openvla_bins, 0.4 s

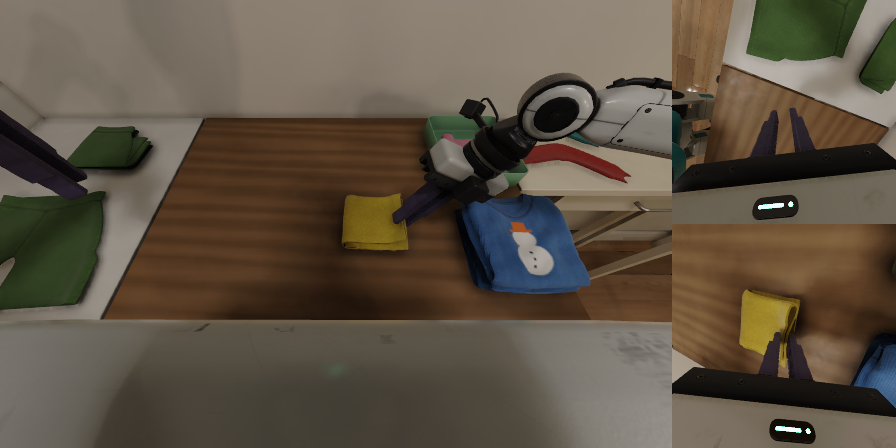R 137 -13 457, -43 47 77, 90 23 37, 14. L -386 -61 325, 0 49 87, -49 -76 42, 22. Base. Head 0 58. Camera 423, 0 -53 -85

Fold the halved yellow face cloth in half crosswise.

136 121 117 128 137 122 27 128 128 128 128 128 128 45 128 128 128 128 128
